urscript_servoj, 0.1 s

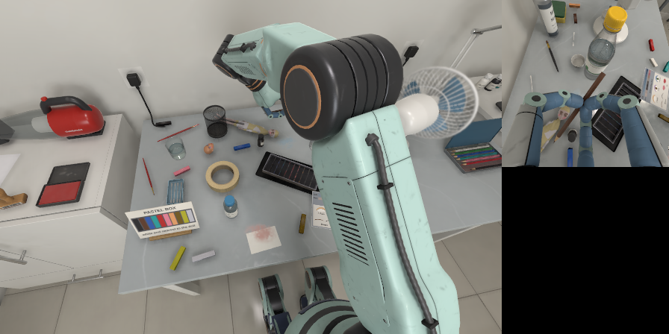R joints -15 34 72 -44 81 -128, 556 -15 170, -2 -67 -74, -92 29 -24, 2, tips 0 -12 131, 4 5 133, -6 5 133. Torso joints 147. Base. Head -10 56. Camera 53 198 635, 55 -10 -83, -17 -98 0
servoj([-0.2656, 0.5960, 1.2535, -0.7619, 1.4198, -2.2279])
rq_move(252)
set_thumb([0.000, -0.012, 0.131])
set_index([0.004, 0.005, 0.133])
set_middle([-0.006, 0.005, 0.133])
set_torso([0.147])
set_base([0.000, 0.000, 0.0000])
set_head([-0.1756, 0.9756])

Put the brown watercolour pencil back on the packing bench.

servoj([-0.3063, 0.4395, 1.3960, -0.6249, 1.3694, -1.9805])
rq_move(254)
set_thumb([0.000, -0.001, 0.124])
set_index([-0.011, -0.006, 0.117])
set_middle([0.010, -0.006, 0.117])
